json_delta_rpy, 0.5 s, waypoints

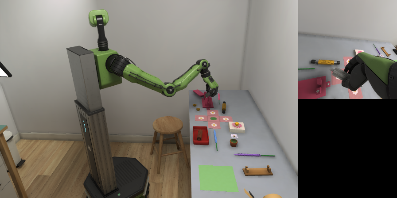R 617 -414 152, 7 27 -96, 16 -95 -26, 19, tips 16 28 124, 24 63 125, 6 62 126, -11 43 56. Base. Camera -577 -1446 872, 50 75 -43, 82 -57 -6

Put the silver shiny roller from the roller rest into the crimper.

{"arm": {"position": {"x": -1.5, "y": -0.4, "z": 1.5}, "rotation": {"roll": -0.1, "pitch": -0.1, "yaw": 0.0}, "grip": 0.04, "thumb": {"thumb_x": 2.1, "thumb_y": 33.1, "thumb_z": -13.1}, "index": {"index_x": -2.9, "index_y": -15.8, "index_z": -5.8}, "middle": {"middle_x": -1.5, "middle_y": -16.8, "middle_z": -8.2}, "ring": {"ring_x": 0.0, "ring_y": 0.1, "ring_z": 0.0}}, "base": {"forward": 17.7, "left": 1.3, "turn_left": 8.8}}
